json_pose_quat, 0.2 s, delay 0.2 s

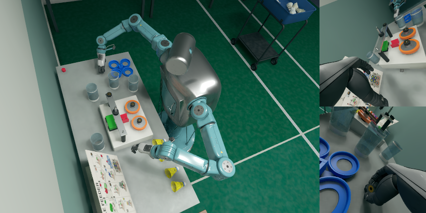R 452 -487 18, 0 -1 -100, 50 87 -1, 25, tips 15 26 124, 21 66 125, 4 66 125. L 443 297 222, 0 0 -100, -71 70 0, 85, tips 15 3 125, 21 -97 126, 4 -96 125. Base. Camera 657 614 1330, -31 -42 -85, -91 40 13
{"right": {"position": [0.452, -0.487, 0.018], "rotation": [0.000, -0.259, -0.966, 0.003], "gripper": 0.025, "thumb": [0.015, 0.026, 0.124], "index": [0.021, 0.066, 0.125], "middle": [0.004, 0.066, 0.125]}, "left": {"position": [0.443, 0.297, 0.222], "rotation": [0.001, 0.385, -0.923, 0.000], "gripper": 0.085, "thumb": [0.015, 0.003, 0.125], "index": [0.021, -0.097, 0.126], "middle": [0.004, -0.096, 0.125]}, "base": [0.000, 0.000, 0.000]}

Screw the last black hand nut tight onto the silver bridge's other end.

{"right": {"position": [0.452, -0.487, 0.040], "gripper": 0.010, "thumb": [0.016, 0.034, 0.122], "index": [0.021, 0.061, 0.124], "middle": [0.004, 0.062, 0.124]}, "left": {"thumb": [0.016, 0.003, 0.125], "middle": [0.004, -0.097, 0.125]}}
